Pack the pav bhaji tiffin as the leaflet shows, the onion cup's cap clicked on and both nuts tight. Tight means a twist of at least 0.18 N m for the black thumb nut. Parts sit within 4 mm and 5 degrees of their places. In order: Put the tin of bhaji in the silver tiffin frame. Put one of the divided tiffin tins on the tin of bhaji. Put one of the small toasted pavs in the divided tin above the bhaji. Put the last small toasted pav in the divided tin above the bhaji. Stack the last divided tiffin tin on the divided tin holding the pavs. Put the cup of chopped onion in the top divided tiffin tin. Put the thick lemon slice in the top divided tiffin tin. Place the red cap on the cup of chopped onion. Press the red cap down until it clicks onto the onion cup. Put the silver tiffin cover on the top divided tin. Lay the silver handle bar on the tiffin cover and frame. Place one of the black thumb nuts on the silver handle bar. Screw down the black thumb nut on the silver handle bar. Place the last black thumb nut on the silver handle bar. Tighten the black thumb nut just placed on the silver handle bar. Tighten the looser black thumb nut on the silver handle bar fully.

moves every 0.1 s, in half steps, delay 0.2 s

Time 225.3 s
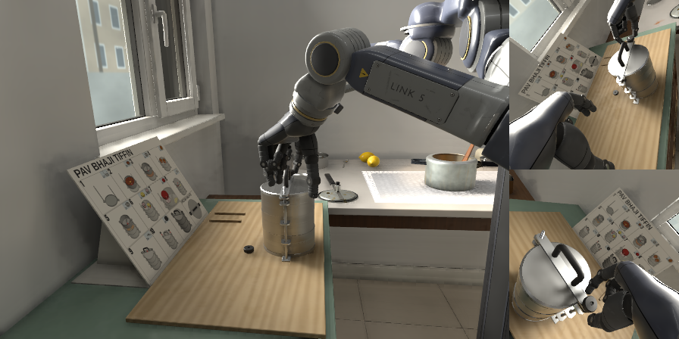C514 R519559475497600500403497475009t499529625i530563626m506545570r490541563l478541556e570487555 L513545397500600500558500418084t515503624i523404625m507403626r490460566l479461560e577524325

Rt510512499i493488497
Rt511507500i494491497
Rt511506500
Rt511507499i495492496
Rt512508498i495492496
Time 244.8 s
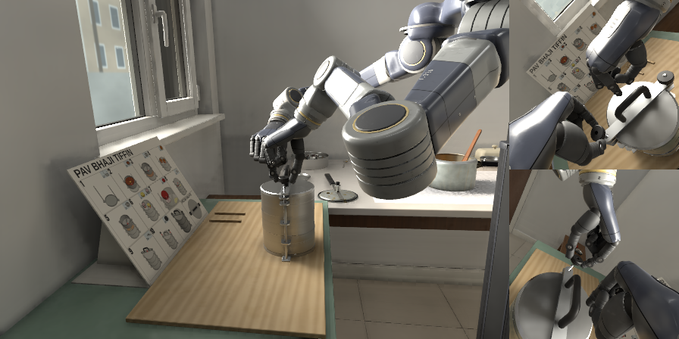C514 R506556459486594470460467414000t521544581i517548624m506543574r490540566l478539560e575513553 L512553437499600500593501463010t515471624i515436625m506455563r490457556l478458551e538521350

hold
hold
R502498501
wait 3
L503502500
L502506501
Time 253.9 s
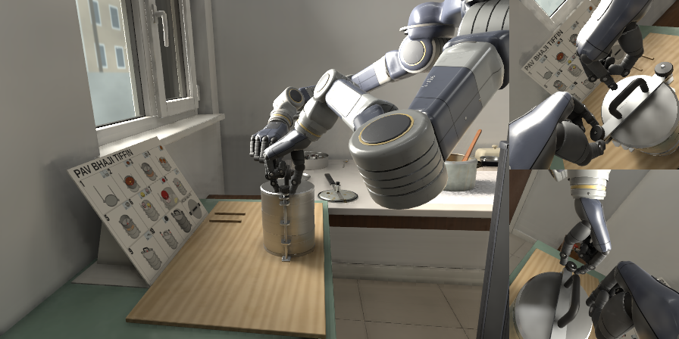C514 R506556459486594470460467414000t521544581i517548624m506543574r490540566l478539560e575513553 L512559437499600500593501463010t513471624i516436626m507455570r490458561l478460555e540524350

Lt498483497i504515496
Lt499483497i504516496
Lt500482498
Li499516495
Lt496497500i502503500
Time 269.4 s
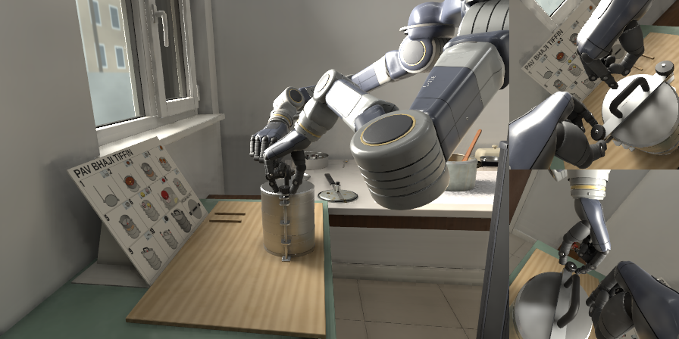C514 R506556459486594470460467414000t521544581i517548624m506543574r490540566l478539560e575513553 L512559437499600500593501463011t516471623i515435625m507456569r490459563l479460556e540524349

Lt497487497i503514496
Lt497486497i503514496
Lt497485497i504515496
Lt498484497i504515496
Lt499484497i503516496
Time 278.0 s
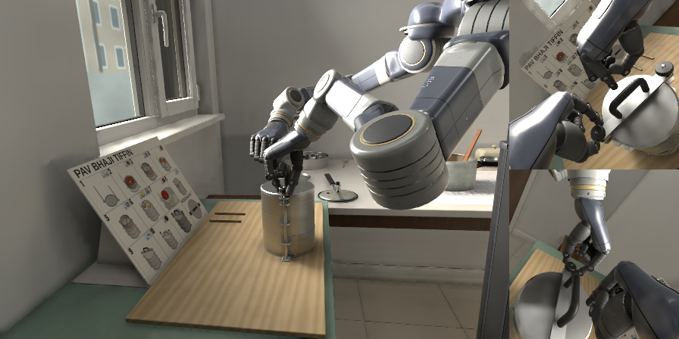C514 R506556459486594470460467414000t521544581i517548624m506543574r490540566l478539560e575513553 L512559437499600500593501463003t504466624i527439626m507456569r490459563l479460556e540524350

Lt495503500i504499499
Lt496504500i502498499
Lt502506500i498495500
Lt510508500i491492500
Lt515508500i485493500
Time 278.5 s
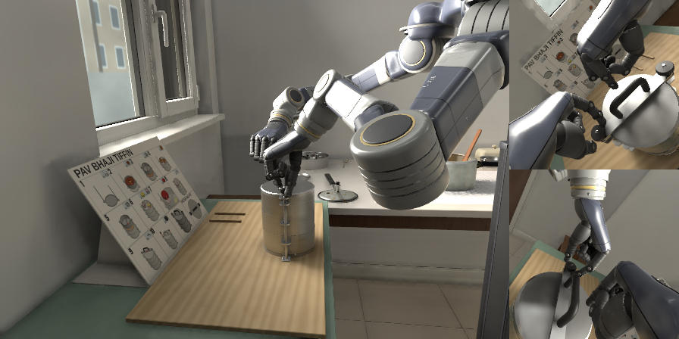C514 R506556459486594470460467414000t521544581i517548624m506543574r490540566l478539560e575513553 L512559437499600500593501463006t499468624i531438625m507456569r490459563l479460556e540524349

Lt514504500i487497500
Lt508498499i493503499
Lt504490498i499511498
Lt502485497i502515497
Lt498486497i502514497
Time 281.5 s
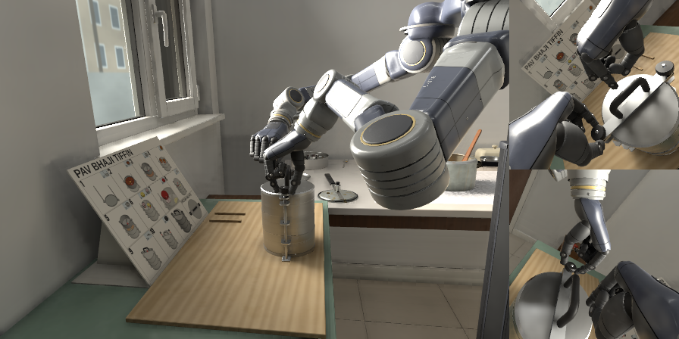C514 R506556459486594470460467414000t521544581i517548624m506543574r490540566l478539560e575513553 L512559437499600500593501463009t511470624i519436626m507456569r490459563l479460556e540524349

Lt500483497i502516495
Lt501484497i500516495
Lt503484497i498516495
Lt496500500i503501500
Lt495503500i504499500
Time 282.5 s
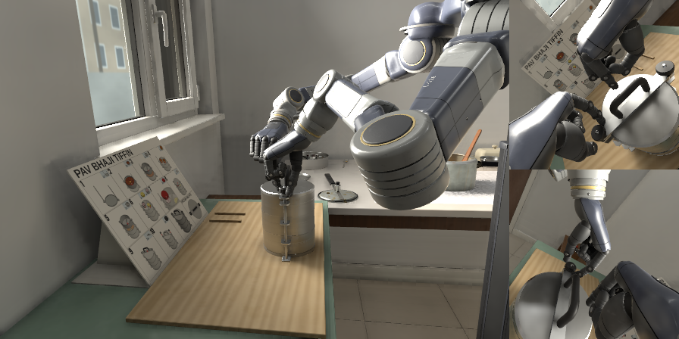C514 R506556459486594470460467414000t521544581i517548624m506543574r490540566l478539560e575513553 L512559437499600500593501463009t501470624i528436626m507456569r490459563l479460556e540524349

Lt507496499i494505499
Lt503488498i500512498
Lt501485497i502516497
Lt498486497i503514496
Lt497487497
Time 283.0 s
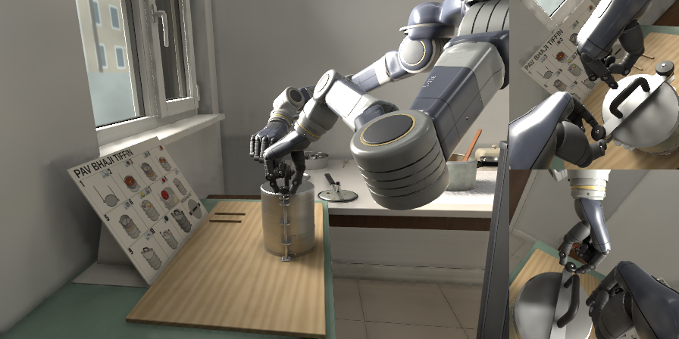C514 R506556459486594470460467414000t521544581i517548624m506543574r490540566l478539560e575513553 L512559437499600500593501463011t516471624i515436626m507456569r490459563l479460556e540524349

Lt497486496i503514495
L503500500t497486496i504514495
Lt497485497i504514496
Lt498484497i504515496
Lt499483498i503516496
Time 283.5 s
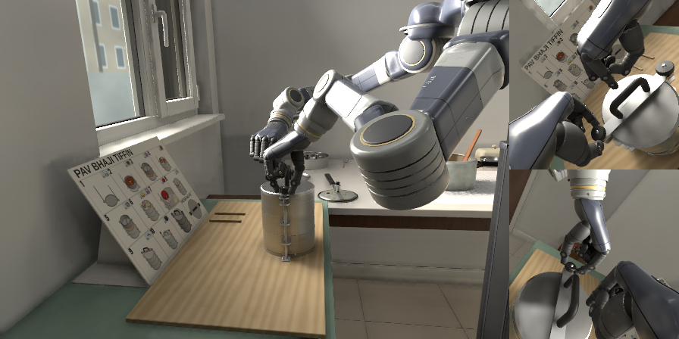C514 R506556459486594470460467414000t521544581i517548624m506543574r490540566l478539560e575513553 L512559437499600500593501463009t510470624i519437625m507456569r490459563l479460556e540524349

Lt501483497
Li499516495
Lt497499500i503503500
Lt495502500i504500499
Lt495503500i503499499
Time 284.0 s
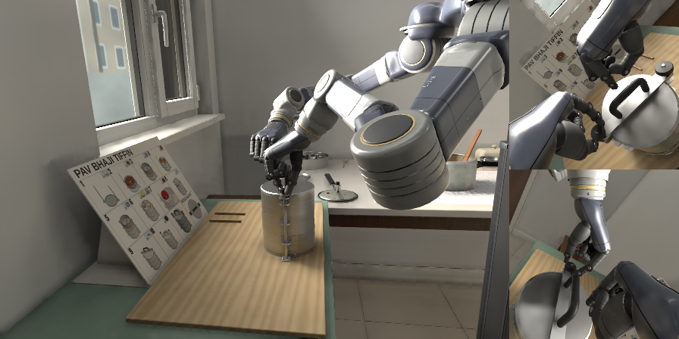C514 R506556459486594470460467414000t521544581i517548624m506543574r490540566l478539560e575513553 L512559437499600500593501463001t502465624i529440626m507456569r490459563l479460556e540524349

Lt500506500i499496499
Lt508508500i492493500
Lt515508500i486492500
Lt515506500i486495500
Lt510499500i492502500
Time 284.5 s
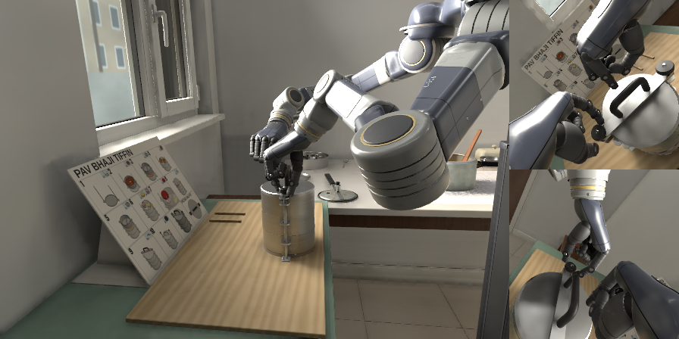C514 R506556459486594470460467414000t521544581i517548624m506543574r490540566l478539560e575513553 L512559437499600500593501463011t504472624i526435625m507456569r490459563l479460556e540524349

Lt504491498i498510499
Lt501485497i501515497
Lt498486497i502515497
Lt498487497
Lt498487497
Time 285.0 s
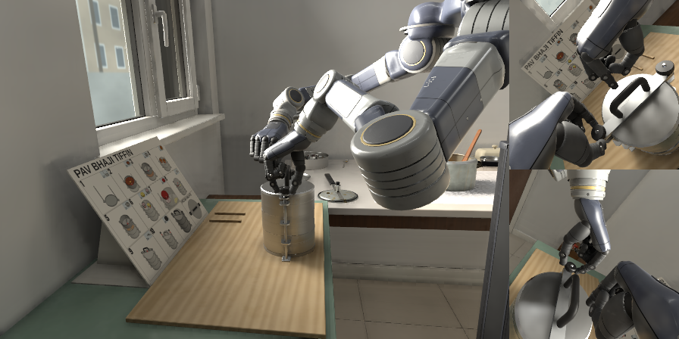C514 R506556459486594470460467414000t521544581i517548624m506543574r490540566l478539560e575513553 L512559437499600500593501463010t516471624i515436625m507456569r490459563l479460556e540524349

Li503514496
hold
Lt499487496i503514495
Lt499486496i503514495
hold
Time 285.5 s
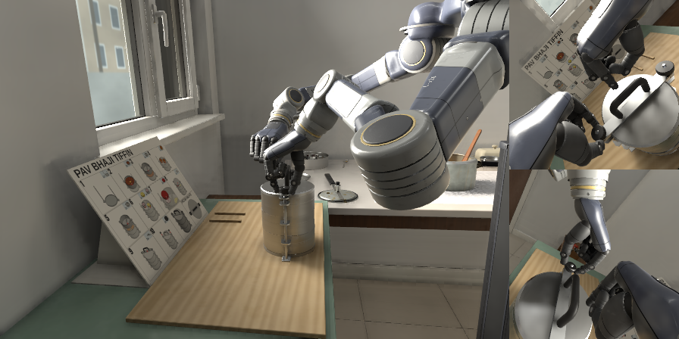C514 R506556459486594470460467414000t521544581i517548624m506543574r490540566l478539560e575513553 L512559437499600500593501463010t512471624i517436626m507456569r490459563l479460556e540524349

Lt500486497
Lt499500500i501500500
Lt499503500i501498500
Lt499505500i502496500
Lt500504500i500497500
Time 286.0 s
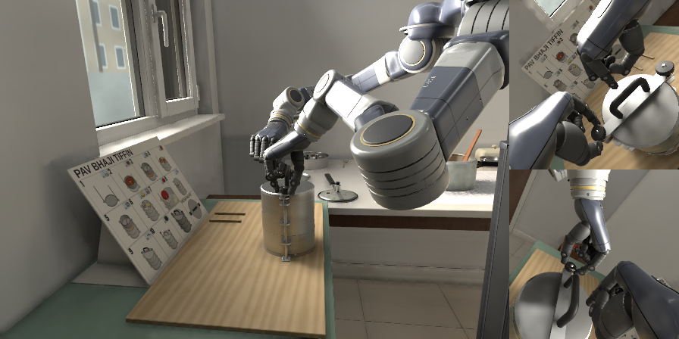C514 R506556459486594470460467414000t521544581i517548624m506543574r490540566l478539560e575513553 L512559437499600500593501463011t509471624i520435626m507456569r490459563l479460556e540524349

Lt503503500i498498500
Lt506502500i495499500
Lt506501500i494499500
Lt505498500i496501500
Lt502493499i499507499
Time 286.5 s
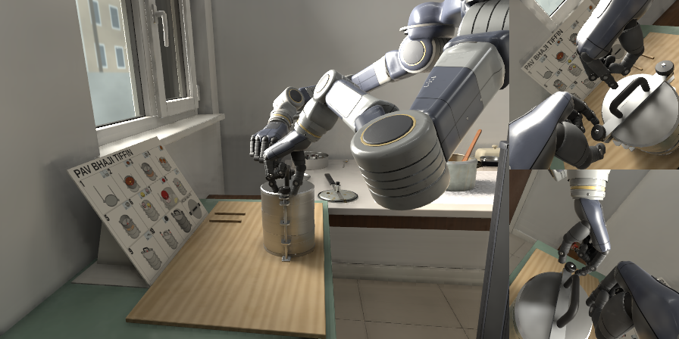C514 R506556459486594470460467414000t521544581i517548624m506543574r490540566l478539560e575513553 L512559437499600500593501463017t513476624i517432626m507456569r490459563l479460556e540524349

Lt501486497i501514497
Lt500485497i502516497
Lt498487497i503514496
hold
hold
hold
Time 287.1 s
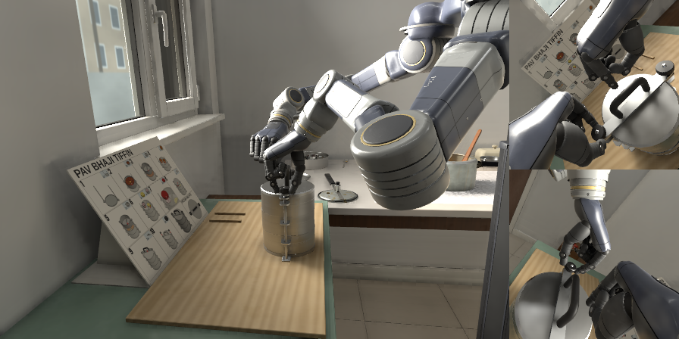C514 R506556459486594470460467414000t521544581i517548624m506543574r490540566l478539560e575513553 L512559437499600500593501463010t515471624i516436626m507456569r490459563l479460556e540524349

Lt499487497
hold
hold
hold
hold
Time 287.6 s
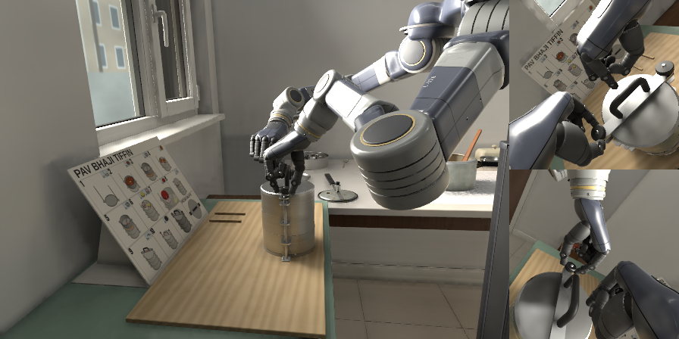C514 R506556459486594470460467414000t521544581i517548624m506543574r490540566l478539560e575513553 L512559437499600500593501463010t514471624i516436626m507456569r490459563l479460556e540524349

Lt502490497i501510497
Lt501499499i500502499
Lt501505500i500496500
hold
hold
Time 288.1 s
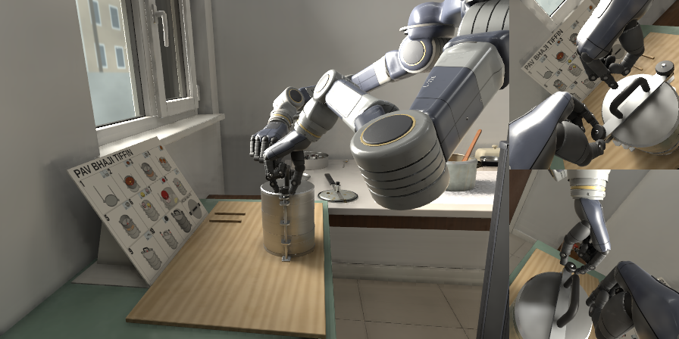C514 R506556459486594470460467414000t521544581i517548624m506543574r490540566l478539560e575513553 L512559437499600500593501463011t514471624i516435626m507456569r490459563l479460556e540524349

hold
Li499499500
Li499500500
Lm500501502r500500501
Li499500499m499501505r500500502l500501503
Lm499501504
Lt500496500i500505500m499500503r500501503
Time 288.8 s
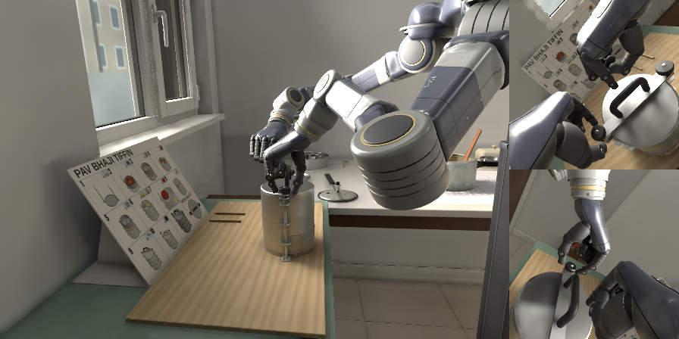C514 R506556459486594470460467414000t521544581i517548624m506543574r490540566l478539560e575513553 L512559437499600500593501463016t515476624i515431625m507457571r490459564l479460557e540524349

Li500503500
Lt500496500i500504500
Lt500496500i500501500
Lt500499500i500502500r500500499
Lt501495499i501506499m500500498r500499498l501500498
Lt501497499m500500497r500500497
Lt501495499i501506499m500500497r500500497l501500497
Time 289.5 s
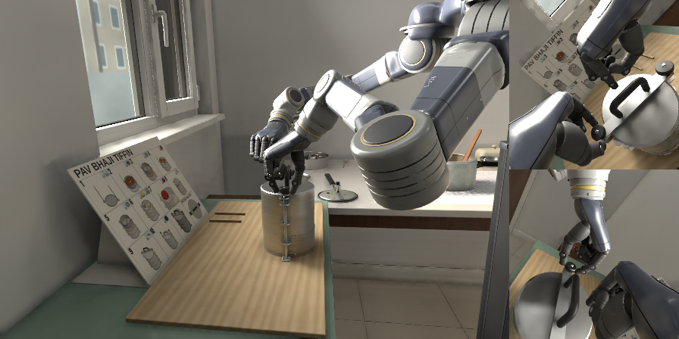C514 R506556459486594470460467414000t521544581i517548624m506543574r490540566l478539560e575513553 L512559437499600500593501463011t515472624i515434626m506457573r490460565l479461559e540524349

Lm500500497r500500497
Lt500494499i500506499m500500497r500500497l500500498
Lm500500497l500500498
Lr499499498l500499498
Li501507498m500499498
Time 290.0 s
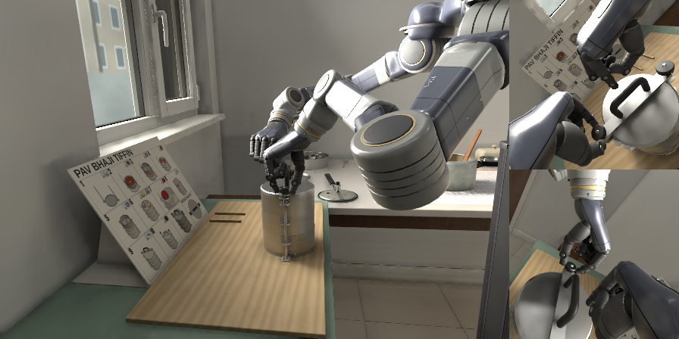C514 R506556459486594470460467414000t521544581i517548624m506543574r490540566l478539560e575513553 L512559437499600500593501463010t515471624i515435626m506457569r491460561l479460556e540524349

Lr500499498l500499499
Lt501493498m500499498r500499498l500499499
hold
Lr500499499l500500499
Li501507498m500500499r500499499
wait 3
Lt501488497i502512497
Lt500498499i500502499m500500502r500500501l500500501
Lt500505500i500495500m500500503r500501502l500500502
Lm500500503r500501503
Lm500500502l501501502
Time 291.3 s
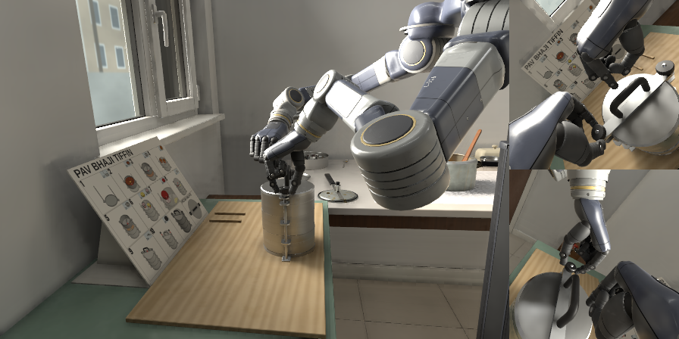C514 R506556459486594470460467414000t521544581i517548624m506543574r490540566l478539560e575513553 L512559437499600500593501463012t515472624i515434625m506455566r490458559l478459553e540524349

Lm500500502r500500502l501501502
Lm500500502r500500502
Lt500498500i500502500
Lt501492499i501508499m500500502l500500501
Lt501486498i501514498r500500501
Lt501485497i502515497l500500501
Lt497487497i502514496r500500501
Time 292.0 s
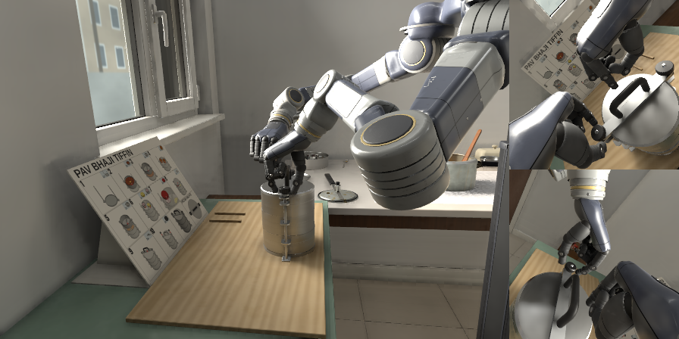C514 R506556459486594470460467414000t521544581i517548624m506543574r490540566l478539560e575513553 L512559437499600500593501463012t515472624i516434625m506456570r490459562l479460557e540524349

Lt497487497i503514496
Lt497486497i504514496
Lt497486497i504514496
Lt498485497i504515496m500500501
Lt499484497i503515496l500500501
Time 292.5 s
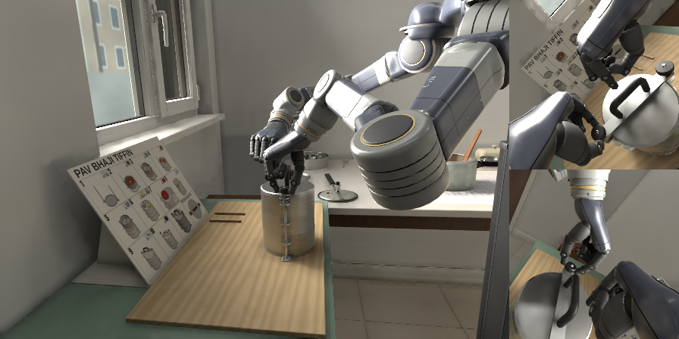C514 R506556459486594470460467414000t521544581i517548624m506543574r490540566l478539560e575513553 L512559437499600500593501463009t510470624i518436626m506456571r490459563l478460557e540524349

Lt500484497i502516495r500500501
Lt502484497i500516495
Li498516495
Lt497501500i503502499
Lt495504501i504499500
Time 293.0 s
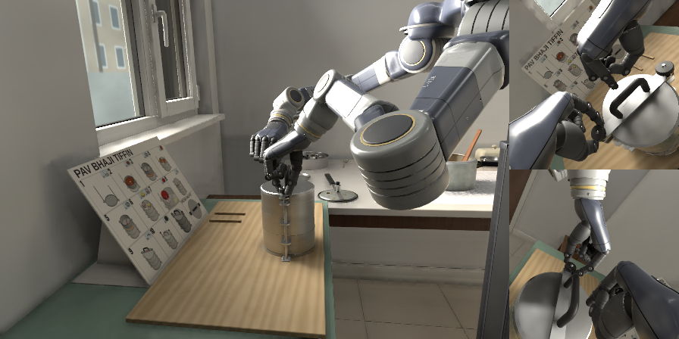C514 R506556459486594470460467414000t521544581i517548624m506543574r490540566l478539560e575513553 L512559437499600500593501463001t502464624i527440626m506456572r490459564l478460558e540524349

Lt497505501i503498500
Lt502506500i497495500
Lt510507500i491493500
Lt514507500i486493500
Lt512504500i488497500
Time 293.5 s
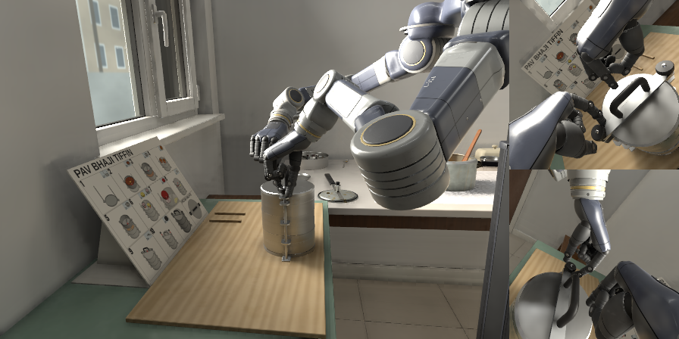C514 R506556459486594470460467414000t521544581i517548624m506543574r490540566l478539560e575513553 L512559437499600500593501463008t500469624i529436625m506456572r490459564l478460558e540524349

Lt507497499i493504499
Lt504489498i499511498
Lt502485497i501515497
Lt498487497i502514497
Lt498487496i503514496
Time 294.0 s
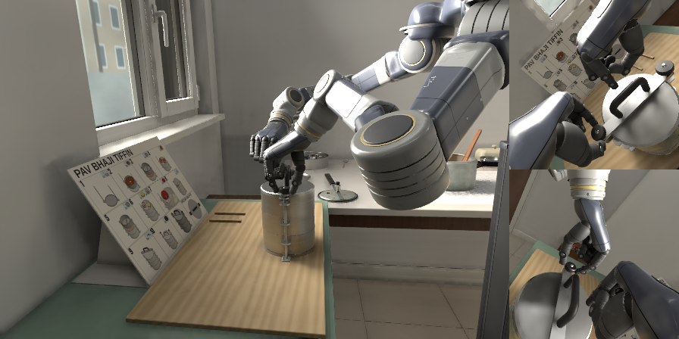C514 R506556459486594470460467414000t521544581i517548624m506543574r490540566l478539560e575513553 L512559437499600500593501463011t514471624i515435625m506456572r490459564l478460558e540524349

Lt498487496
Lt498486496i504514495
Lt498485497i504515496
Lt499484497i504515496
Lt500484498i503515496
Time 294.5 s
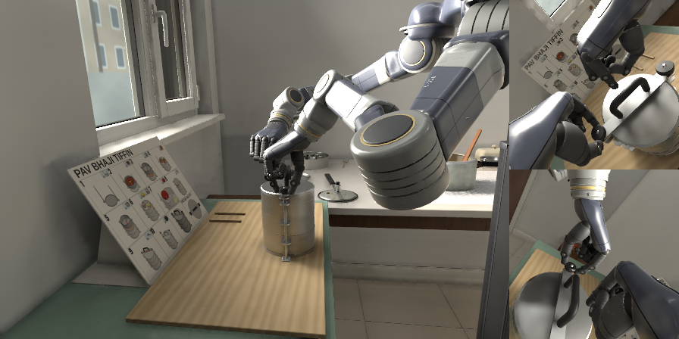C514 R506556459486594470460467414000t521544581i517548624m506543574r490540566l478539560e575513553 L512559437499600500593501463008t509470624i519436625m506456572r490459564l478460558e540524349

Lt502484498i501516496
Lt503485498
Lt497500500i502503499
Lt495503500i503500499
Lt495504500i503499499
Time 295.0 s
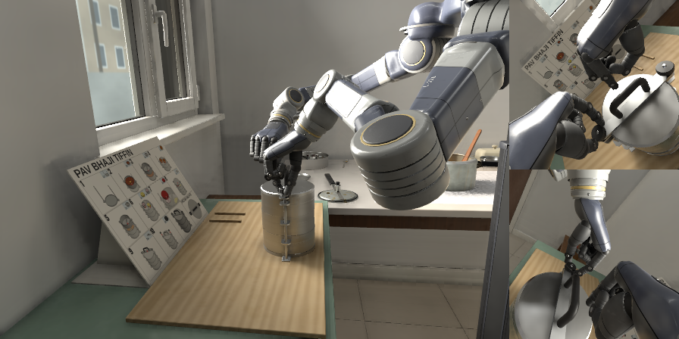C514 R506556459486594470460467414000t521544581i517548624m506543574r490540566l478539560e575513553 L512559437499600500593501463000t502463624i528440626m506456572r490459564l478460558e540524349

Lt500506500i500496500
Lt507508500i493493500
Lt513508500i487493500
Lt514506500i486495500
Lt510500500i492501500
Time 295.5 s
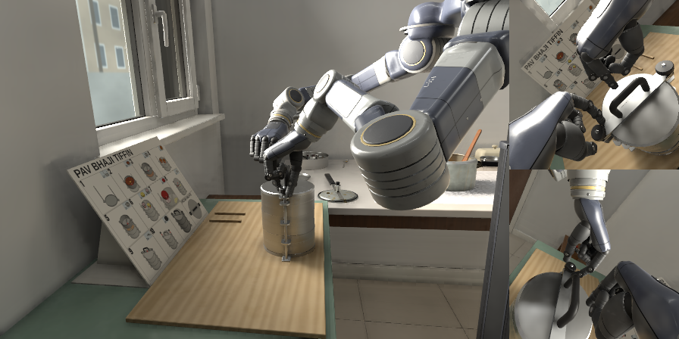C514 R506556459486594470460467414000t521544581i517548624m506543574r490540566l478539560e575513553 L512559437499600500593501463009t501470624i529436625m506456572r490459564l478460558e540524349

Lt505492499i497508499
Lt502486497i500515497
Lt499486496i502515496
hold
Lt498487497i503514496
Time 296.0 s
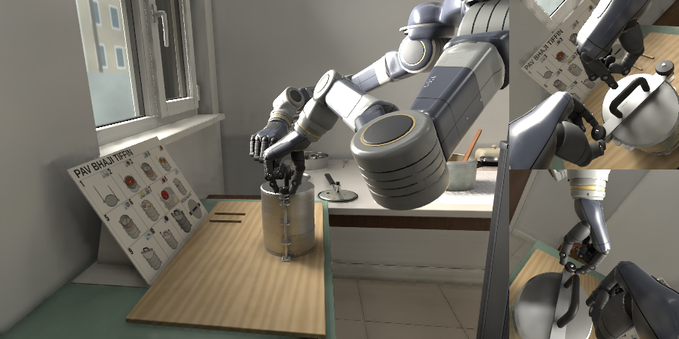C514 R506556459486594470460467414000t521544581i517548624m506543574r490540566l478539560e575513553 L512559437499600500593501463010t514471624i515435625m506456572r490459564l478460558e540524349

Lt498486497i504514496
Lt497485497
Lt498484497i504515496
Lt499484497i503516496
Lt500484497
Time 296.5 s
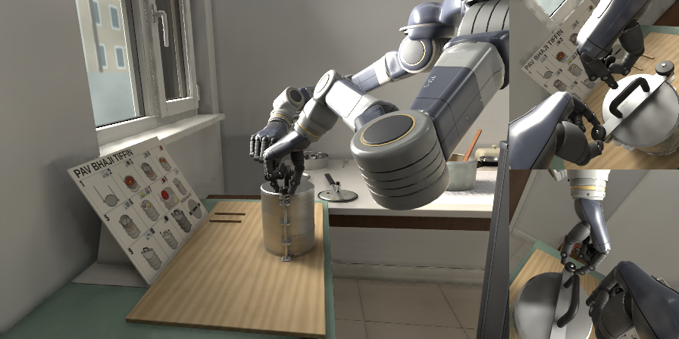C514 R506556459486594470460467414000t521544581i517548624m506543574r490540566l478539560e575513553 L512559437499600500593501463008t509469624i520436626m506456572r490459564l478460558e540524349

Lt501484497i499516495
Lt496498500i502504499
Lt495501500i503501499
Lt495503500i504499499
Lt498504500i502498500
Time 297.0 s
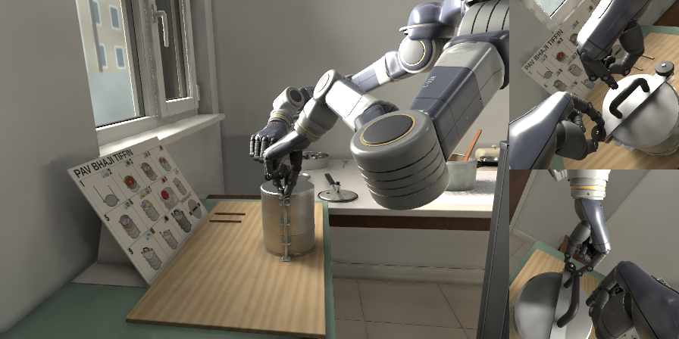C514 R506556459486594470460467414000t521544581i517548624m506543574r490540566l478539560e575513553 L512559437499600500593501463002t501465624i529440626m506456572r490459564l478460558e540524349

Lt504506500i496495500
Lt511508500i489493500
Lt515507500i486494500
Lt511503500i489498500
Lt507495499i495505499
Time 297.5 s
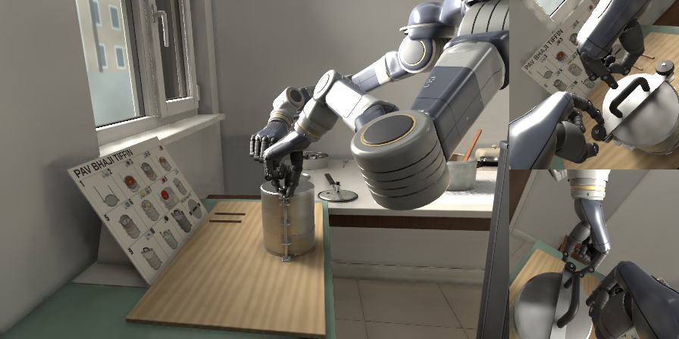C514 R506556459486594470460467414000t521544581i517548624m506543574r490540566l478539560e575513553 L512559437499600500593501463011t503471624i526434625m506456572r490459564l478460558e540524349

Lt503488498i499512498
Lt502485497i501515497
Lt498486497i502514497
hold
Lt498486497i504514496
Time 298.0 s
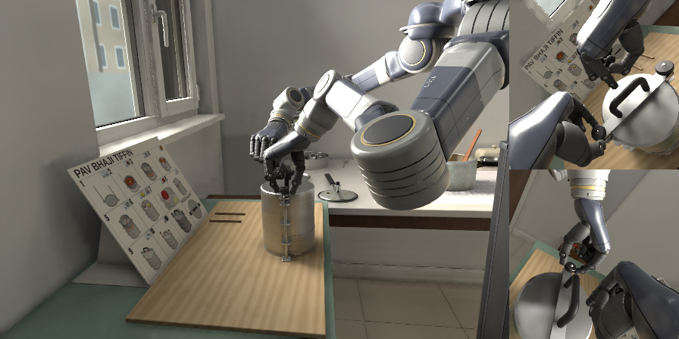C514 R506556459486594470460467414000t521544581i517548624m506543574r490540566l478539560e575513553 L512559437499600500593501463010t515471624i515436625m506456572r490459564l478460558e540524349

Lt498485496
Lt498484496i505515495
Lt498484497
Lt499483497i502516495
Li500516496
